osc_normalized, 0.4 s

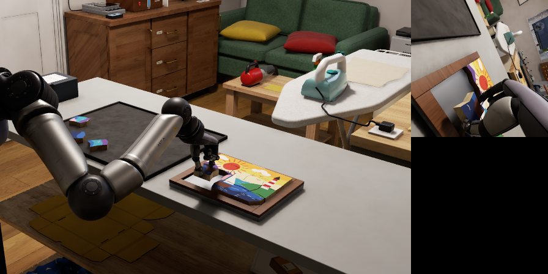R 287 -507 900, -7 -20 -98, 95 -31 -1, 21, tips 12 16 104, 13 61 106, 6 38 53, -9 36 47. Base. Camera -913 -849 1522, 88 26 -39, 29 -96 3

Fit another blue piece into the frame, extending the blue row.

[0.000, -0.002, -0.017, 0.002, -0.002, 0.005, 0.86, 0.000, 0.000, 0.000, 0.000, 0.000, 0.000, 0.000, 0.000, 0.000, 0.000, 0.000, 0.000, 0.000, 0.000, 0.000]
